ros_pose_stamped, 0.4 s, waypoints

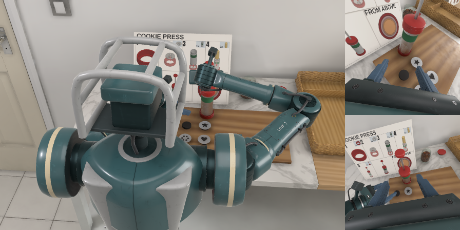R 531 -156 285, 76 -3 -64, -2 -100 2, 70. L 579 -64 107, 45 -63 -64, -81 -58 0, 70. Base. Camera -584 -138 1133, 73 7 -68, 8 -100 -2
right_pose: {position: {x: 0.5307, y: -0.1563, z: 0.2852}, orientation: {x: 0.906, y: -0.007, z: 0.422, w: 0.014}}
right_gripper: {position: 0.0697}
left_pose: {position: {x: 0.5788, y: -0.0644, z: 0.1074}, orientation: {x: 0.806, y: -0.413, z: 0.377, w: 0.195}}
left_gripper: {position: 0.0700}
base: {forward: 0.0000, left: 0.0000, turn_left: 0.000}

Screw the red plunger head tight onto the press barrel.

finished: true
